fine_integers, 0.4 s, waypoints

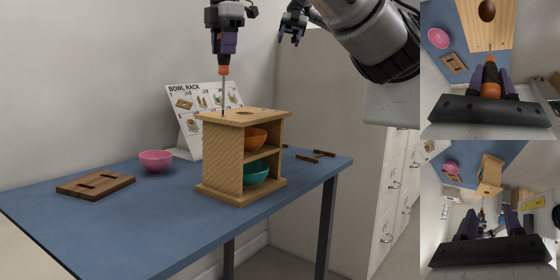R 452 -285 436, -11 67 -74, -90 -38 -21, 50. L 404 209 388, 0 0 -100, -92 39 0, 29. Base. Camera -71 915 368, 57 -79 -24, -81 -59 1
45155,-28515,43593,-21403,13039,6308,4998,40430,20897,38784,17330,-26173,29,2883,0,0,0

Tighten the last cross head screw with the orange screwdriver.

45148,-28504,43589,-21401,13013,6303,4998,40413,20848,38253,7165,-30591,8,0,-10,3,-1
